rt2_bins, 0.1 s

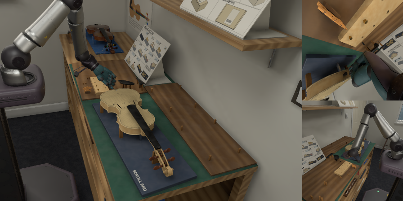R 490 26 86, 28 -93 -24, 65 37 -67, 0, tips 25 48 83, 17 51 125, 6 44 76, -10 40 71, -22 38 62. Base. Camera 150 -1195 775, 37 77 -52, 92 -39 8

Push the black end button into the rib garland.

0 128 128 128 128 128 128 255 128 128 128 128 128 128 128 128 128 128 128 126 128 129 127 128 128 128
